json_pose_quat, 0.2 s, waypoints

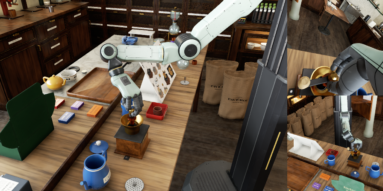R 639 122 219, 0 1 -100, -55 83 0, 31, tips 19 31 149, 30 81 150, 8 81 150, -13 49 79. Base. Camera 697 994 817, -11 -85 -52, -99 13 0
{"arm": {"position": [0.639, 0.122, 0.219], "rotation": [0.003, -0.290, 0.957, 0.002], "gripper": 0.031, "thumb": [0.019, 0.031, 0.149], "index": [0.030, 0.081, 0.150], "middle": [0.008, 0.081, 0.150], "ring": [-0.013, 0.049, 0.079]}, "base": [0.000, 0.000, 0.000]}

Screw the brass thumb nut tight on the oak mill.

{"arm": {"position": [0.639, 0.122, 0.218], "rotation": [0.002, -0.288, 0.958, 0.002], "gripper": 0.026, "thumb": [0.019, 0.034, 0.148], "index": [0.030, 0.077, 0.150], "middle": [0.008, 0.077, 0.150], "ring": [-0.013, 0.048, 0.080]}}
